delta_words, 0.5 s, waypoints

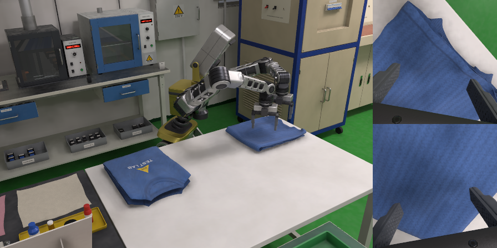R 367 780 1567, 0 100 0, 95 0 -31, 100. L 477 779 1703, 0 100 0, 87 0 -50, 100. Base. Camera 854, -1 43 90, 100 3 0

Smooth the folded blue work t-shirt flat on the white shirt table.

R left 38 down 8 away 5 cw 14 open 1 L left 6 down 8 near 24 cw 17 B500500500
